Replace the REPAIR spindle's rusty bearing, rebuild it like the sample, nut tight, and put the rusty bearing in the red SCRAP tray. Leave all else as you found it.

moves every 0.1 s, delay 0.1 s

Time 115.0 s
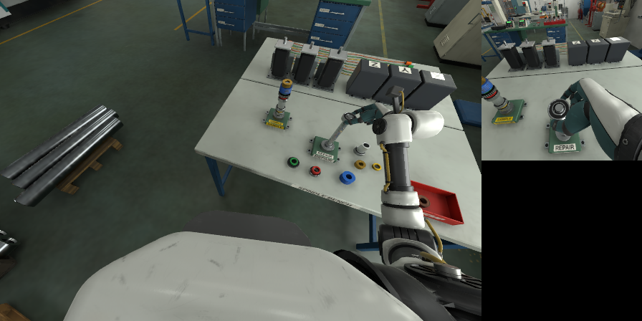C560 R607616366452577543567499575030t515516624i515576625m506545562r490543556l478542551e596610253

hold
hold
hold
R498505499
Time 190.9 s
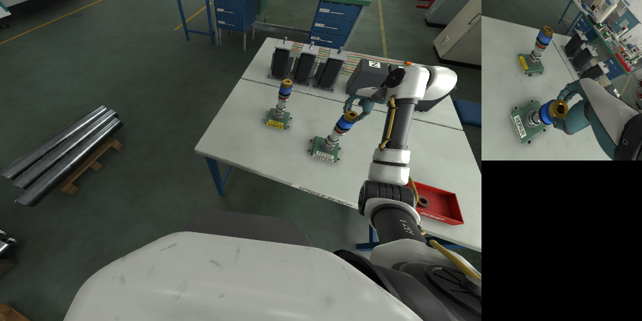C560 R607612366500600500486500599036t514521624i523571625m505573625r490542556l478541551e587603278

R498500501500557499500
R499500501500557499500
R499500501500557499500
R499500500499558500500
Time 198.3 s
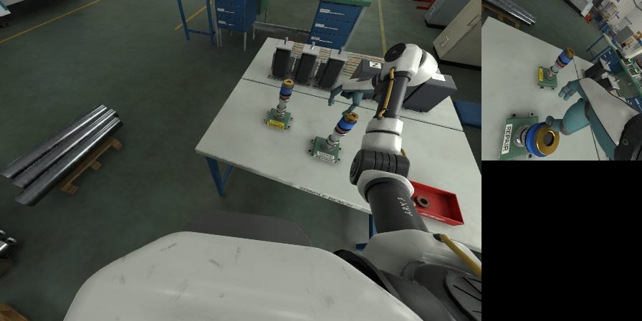C560 R601613378500600500436500577049t525519623i524583625m506584625r490540566l478539560e584588295

R511500480500486499500t488488501
R502500476500487500500t495485501
R497499475500488500500t500490501i500497500m500496500
R501498479500492500500t504494501
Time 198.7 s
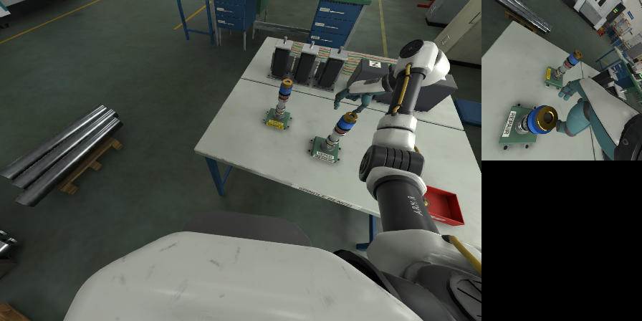C560 R604613372501600500423500564053t505516623i524583625m506584625r490540566l478539560e586586293

R508497483t507500502i500497500
R508497490t509502502
Rt507503501
Rt505503500
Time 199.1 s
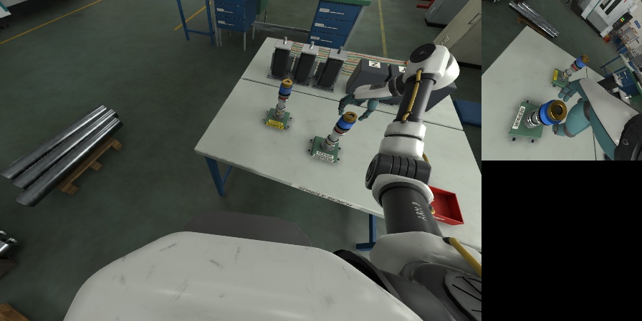C560 R607613367501600500419500558055t510510625i524580625m506580625r490540566l478539560e590588290

hold
hold
R499498498t501511500i500488500m500488500
Rt501512500
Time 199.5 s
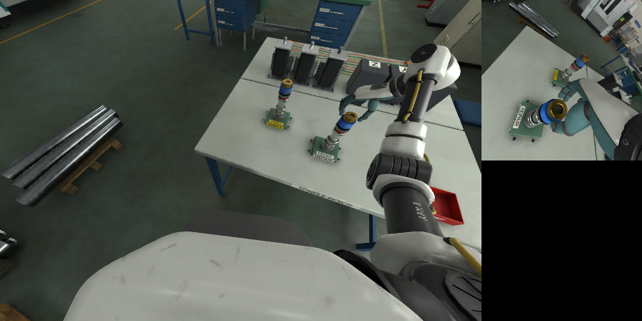C560 R607613367500600500419500559052t514513625i524580625m506580625r490540566l478539560e590588290

R499499498t500511500i500488500m500488500
Rt500501500i500499500m500500499
Rt501516496i499493498m500493497r500500499l501500499
Rt503532489i498486495m499486494r500500497l501500497
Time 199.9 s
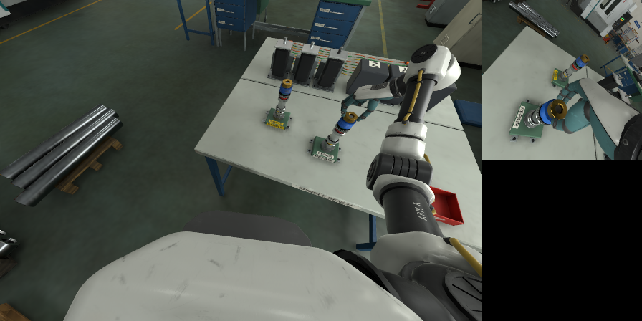C560 R607613366500600500419500559039t515518625i524572626m506572626r490540566l478539560e590588289

Rt505542483i497479493m499481492
Rt505540484m499481492r500500497
Rt505540484i498477494m500479492r500500497l500500498
Rl500500498
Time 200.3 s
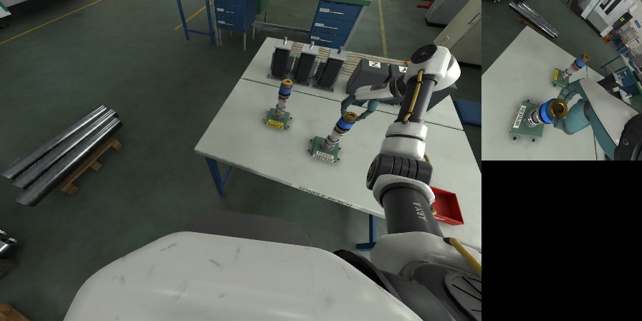C560 R607614366500600500419500558035t514522624i523572625m506571625r490540562l479539557e590588289

R498498499500509500500r500500497l501501498
R498498498500525500500r500500497l501501498
R498498498500538500500
R498498498500544500500t507541483r499501498l500500498
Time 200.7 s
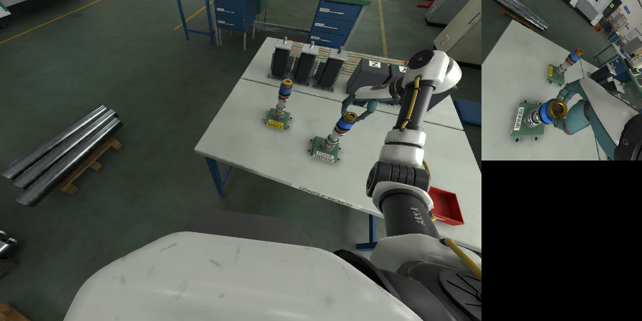C560 R607614366500600500428500569035t514521624i525571625m507571625r491540559l479540554e591591286

R498498499500545500500
R498498499500545499500
R498498499500545499500r500501499l500501499
R498498499500546499500
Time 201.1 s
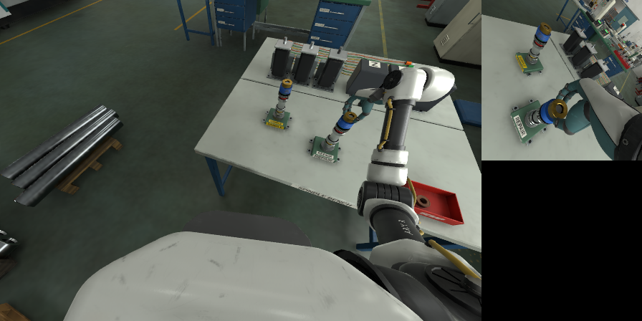C560 R607614366500600499487501599035t511522624i526570625m507571625r490541558l479540552e588602278

R499498499500546500500t513541483r500501499l500501499
R500498499500546499500
R499498499500498500500t518541483i495480493m497478491r500501499
hold
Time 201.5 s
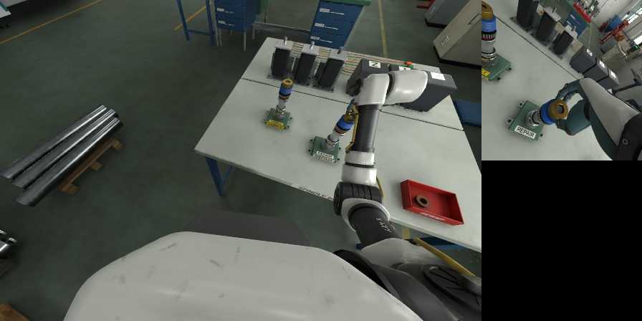C560 R607614366500600500544500590033t506522623i527569625m507572625r490542557l478541552e576609281

Rt518542482r500501499
Rt512541483i495478493m500480492
hold
hold
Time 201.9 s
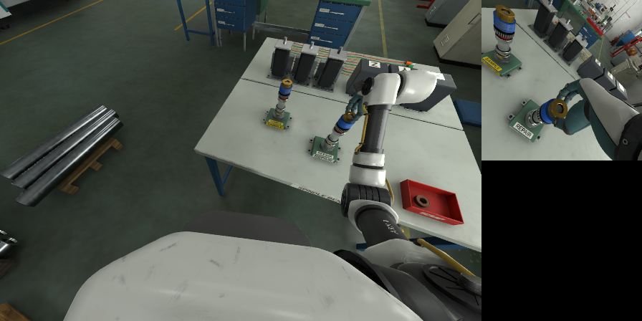C560 R607614366499600500523500597034t515522624i525571625m505571625r490543556l478541551e580607279

R498498500500506500500
R499498500501512499500
R499498500501516499500
R500498500500518499500
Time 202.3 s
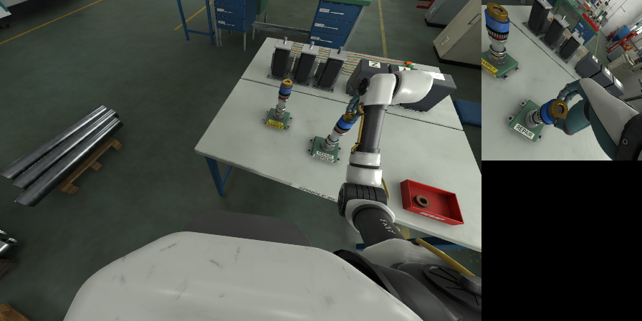C560 R607614366500600500529500596034t514522624i524571625m505571625r490543556l478541551e579608280

R500498500500516500500
R500498499500494500500
Rt517542483
hold
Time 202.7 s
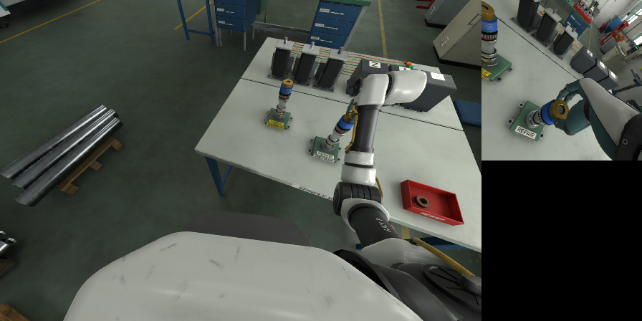C560 R607614366500600500534500594034t512521624i524570625m505571625r490543556l478541551e577609281

hold
hold
Rt507523494i498489497m501489496
Rt501500500i500500501m500499500
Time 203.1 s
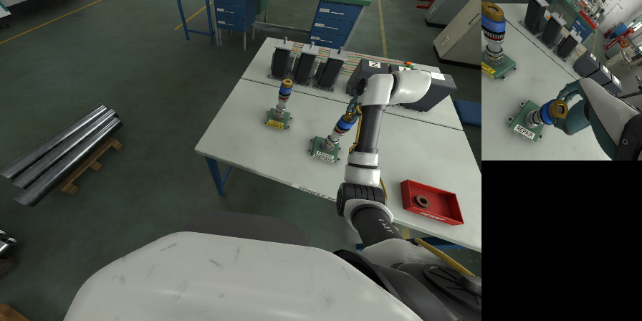C560 R607614366500600500532500595034t514521624i524570625m505571625r490543556l478541551e578608280

Rt500498500i500502500m500502500
Rt500496500i499504500m499504500
Rt501490499i499510499m500510499r500499502l500499502
Rt501483499i499519499m501517500r500497503l500499504
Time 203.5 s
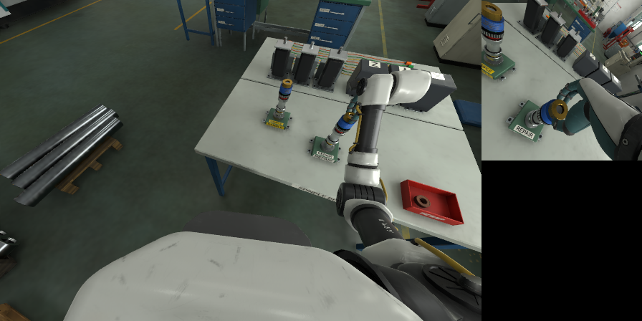C560 R607614366500600500533500594041t514518624i525574626m505574625r490543556l478541551e578608280

Rt501488500i499513500m501511500r500498506l500499503
Rt500495500i500506500m501506500r500499504l501499505
Ri500499500r500500503
Rt500502500r500500502l501499504
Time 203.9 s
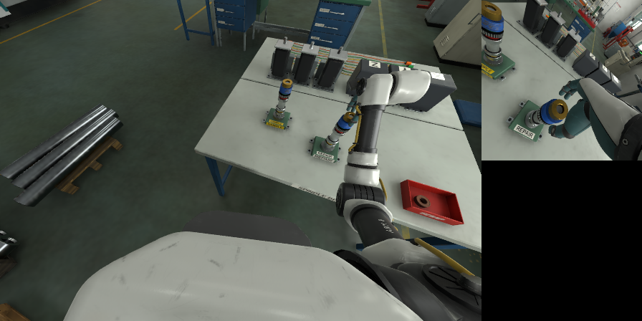C560 R607614366500600500534500594068t515505624i524588625m506587625r490540561l478540556e578608280

R498495499r500500502l500500502
R498488499r500500502
R499478499500501500500r500500502l500500501
R501468498r500500502
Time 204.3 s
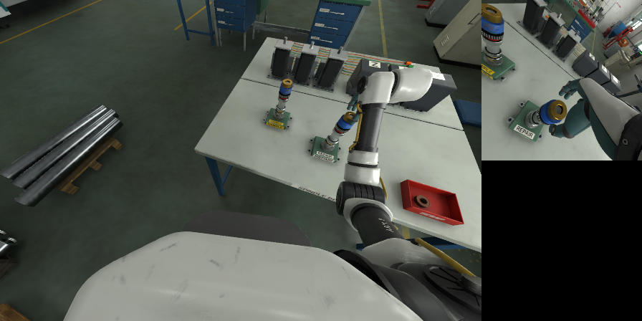C560 R607612366500600500534500594066t515506624i524587625m506587625r490540564l479539559e578608281

R507465491501504501500r500500502
R517468482502509504500
R528476473503514507500
R534482468504517508500
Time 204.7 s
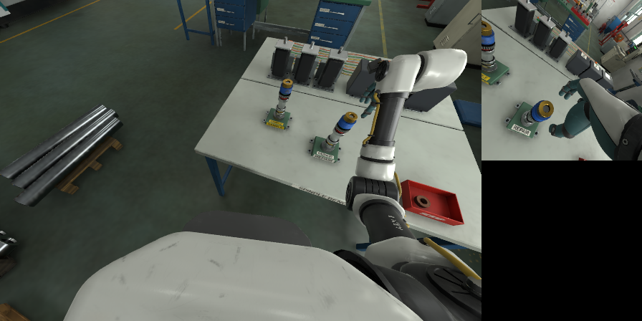C560 R612599362496600502542499591066t515506624i524587625m506587625r490540566l479539560e583603282

R535486466505517508500
R534487466505517507500
R528488471504515506500
R519490479503511505500
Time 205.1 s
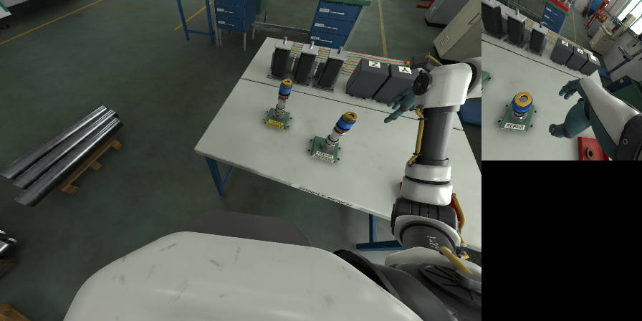C560 R625594350488599510562499579066t515506624i524587625m506587625r490540566l479539560e601598266

R510494489502506503500
R503497495
hold
R499498500500500500500
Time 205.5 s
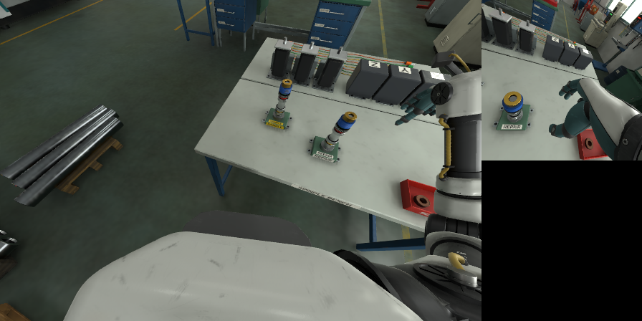C560 R629593346485598514568500574066t515506624i524587625m506587625r490540566l479539560e611592255

hold
R499498500
hold
hold
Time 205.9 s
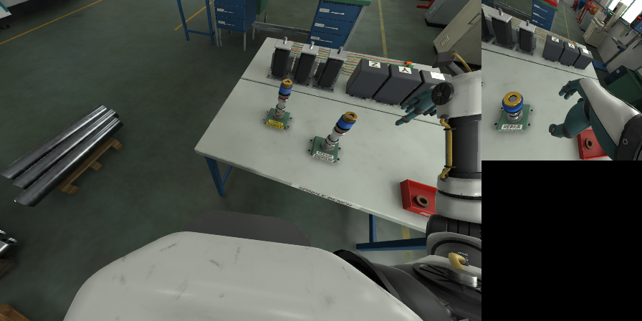C560 R629593346485598514568500574066t515506624i524587625m506587625r490540566l479539560e611592255

hold
hold
hold
hold
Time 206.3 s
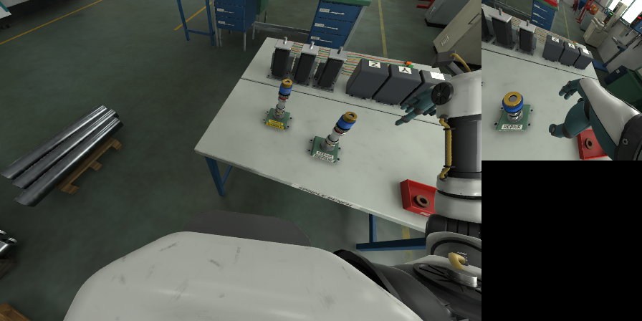C560 R629593346485598514568500574066t515506624i524587625m506587625r490540566l479539560e611592255

hold
hold
hold
hold
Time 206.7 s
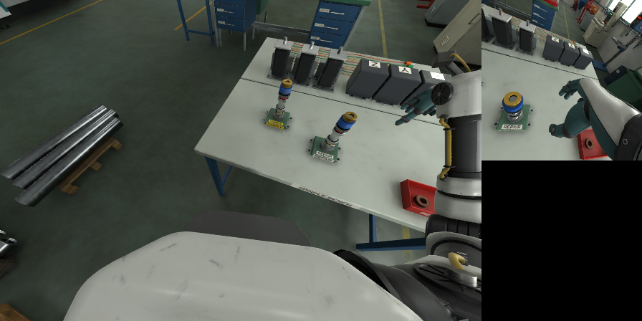C560 R629593346485598514568500574066t515506624i524587625m506587625r490540566l479539560e611592255

done
